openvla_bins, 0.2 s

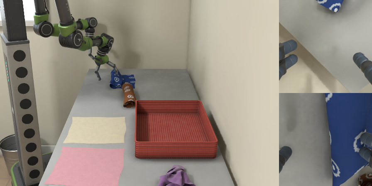R -206 -114 2277, 31 88 37, 95 -30 -8, 99, tips 0 -59 145, 12 58 146, -12 57 147. L -272 -263 2447, 52 79 31, -76 60 -26, 82, tips 0 50 146, 12 -49 147, -12 -49 147. Base. Camera 1587, 0 -93 -37

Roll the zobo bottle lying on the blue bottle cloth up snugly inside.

137 129 129 128 128 128 196 128 128 128 128 127 129 128 128 128 128 128 128 128 128 128 165 128 128 128 128 128 128 128 128 128 128 128 128
